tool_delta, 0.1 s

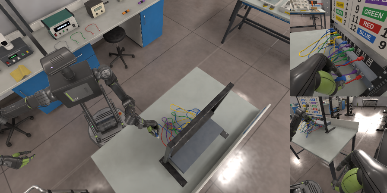R -784 1032 192, 33 77 54, 85 0 -52, 14, tips 15 26 124, 15 68 126, 7 43 74, -10 41 65, -22 39 60. L 13 1108 330, 35 76 -55, -84 -1 -54, 2, tips 15 -35 124, 16 -58 125, 7 -45 63, -10 -43 56, -22 -42 51. Base. Camera 1322, -5 87 49, 100 6 0

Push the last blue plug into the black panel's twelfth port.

R500500500500500500501t500500500i500500500m500500500l500500500 L518485501510500489498t502482494i503517493m500500500r500500500l500500500
